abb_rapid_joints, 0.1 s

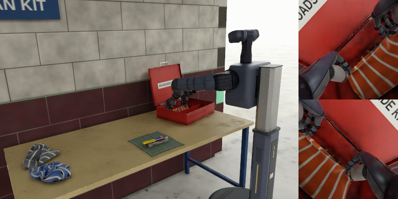R joints 61 26 -66 64 46 -46 24, 724 -152 61, 10 3 -99, 96 27 10, 0, tips 15 46 122, 19 59 126, 4 55 124, -13 50 121, -28 52 109. L joints 82 11 -109 62 49 -44 71, 708 29 62, 10 -1 -100, -99 11 -10, 0, tips 12 -45 122, 17 -56 126, 3 -56 126, -12 -49 122, -27 -50 109. Torso joints 733. Base. Camera -755 1467 697, 75 -61 -25, -64 -77 -4
T_ROB_R: MoveAbsJ [60.6,26.0,-66.1,63.7,46.1,-46.4,24.2], vmax, fine, tool0;
T_ROB_R: g_MoveTo 0.0;
T_ROB_R: Set_thumb [15.0,45.9,122.3];
T_ROB_R: Set_index [19.2,59.4,126.3];
T_ROB_R: Set_middle [4.4,55.1,124.5];
T_ROB_R: Set_ring [-12.6,50.1,121.4];
T_ROB_R: Set_little [-27.7,52.2,109.4];
T_ROB_L: MoveAbsJ [82.0,11.4,-109.3,62.2,49.0,-44.0,71.1], vmax, fine, tool0;
T_ROB_L: g_MoveTo 0.0;
T_ROB_L: Set_thumb [11.8,-45.2,121.7];
T_ROB_L: Set_index [17.1,-56.1,125.7];
T_ROB_L: Set_middle [3.1,-56.3,125.8];
T_ROB_L: Set_ring [-12.4,-48.8,121.5];
T_ROB_L: Set_little [-27.3,-50.5,108.8];
Set_torso [733.3];
Set_base [0.0,0.0,0.0];

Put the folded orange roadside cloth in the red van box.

T_ROB_R: MoveAbsJ [60.5,24.7,-66.1,60.7,46.4,-44.9,22.9], vmax, fine, tool0;
T_ROB_R: Set_thumb [18.4,69.5,110.2];
T_ROB_R: Set_index [19.8,39.5,118.3];
T_ROB_R: Set_middle [4.8,48.0,121.1];
T_ROB_R: Set_ring [-12.6,50.5,121.4];
T_ROB_R: Set_little [-27.6,52.2,109.4];
T_ROB_L: MoveAbsJ [81.0,10.3,-109.2,59.3,49.3,-42.7,69.9], vmax, fine, tool0;
T_ROB_L: Set_thumb [18.7,-68.4,109.6];
T_ROB_L: Set_index [19.4,-37.7,118.0];
T_ROB_L: Set_middle [4.5,-47.2,121.5];
T_ROB_L: Set_ring [-12.4,-49.2,121.5];
T_ROB_L: Set_little [-27.2,-50.4,108.8];
